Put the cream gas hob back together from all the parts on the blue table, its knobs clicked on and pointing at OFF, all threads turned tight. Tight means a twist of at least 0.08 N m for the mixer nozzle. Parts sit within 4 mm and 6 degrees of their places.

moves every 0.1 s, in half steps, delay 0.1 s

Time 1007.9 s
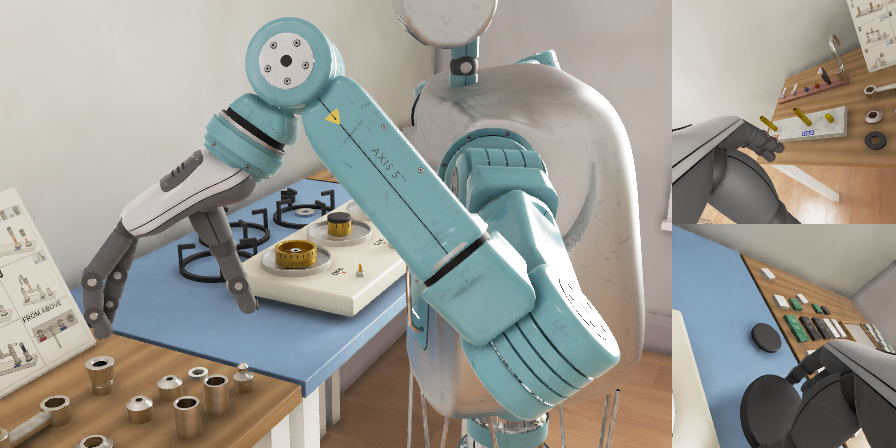C519 R548639715500600500493500600048t515504625i515592626m506544564e595564641 L465572404500600500597500524096t515512623i521394624m504394625e537574390

R450446427500444500500
R446452421500440500500e519456469
R443464416500438500500e512462474
R440478413497436500500e504466483
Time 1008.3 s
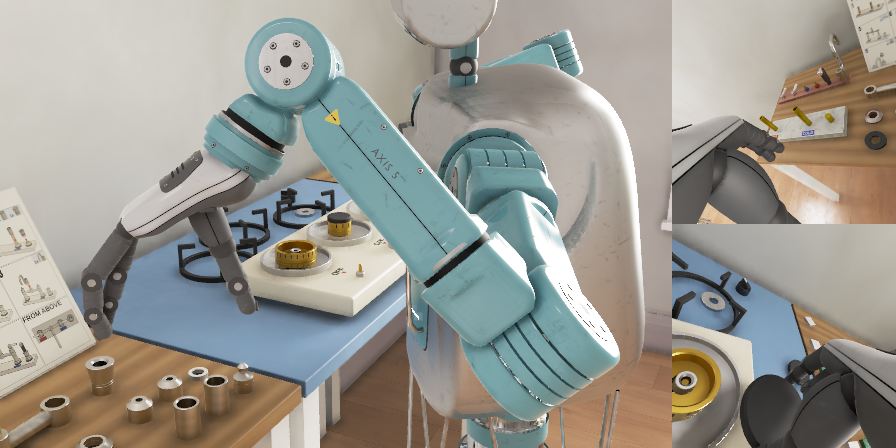C519 R536628697501600501450499587049t515504625i516592626m506545562e601553633 L465572404500600500597500524096t515512623i521394624m504394625e537574390

R440490411497434500500e497466492
R440494411499432502500
R439494409499432502500
R437494411499432502500
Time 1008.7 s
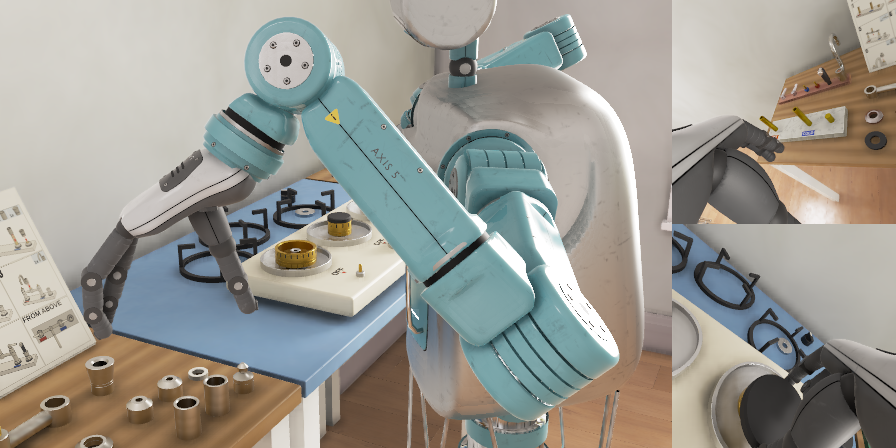C519 R525627681501600501419500558049t515504625i516592626m506545562e600548632 L465572404500600500597500524096t515512623i521394624m504394625e537574390

R437494411499432502500
R439494409499432502500
R439494409499432502500e482544530
R437496411500432500500e476542537
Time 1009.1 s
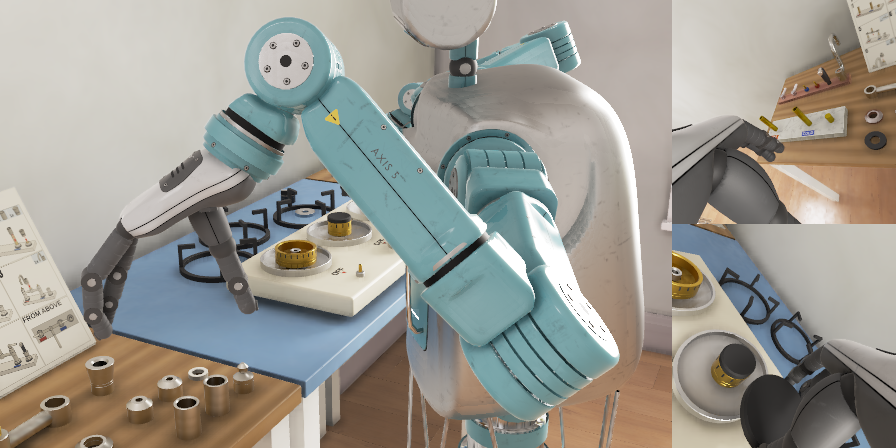C519 R512626662500600501401500513049t515504625i516592626m506545562e599551635 L465572404500600500597500524096t515512623i521394624m504394625e537574390

R437498411500432500500
R439500409498432499500
R440500411497432500500
R440502411499432502500
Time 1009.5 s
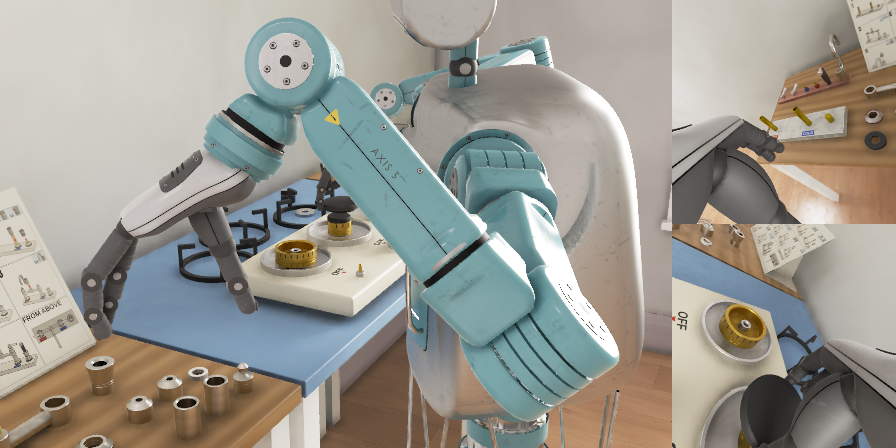C519 R499626643500600501407501464049t515504625i516592626m506545562e591558644 L465572404500600500597500524096t515512623i521394624m504394625e537574390

R440506411500434500500
R440510411500434500500
R443512419500438500500
R451512428499446502500
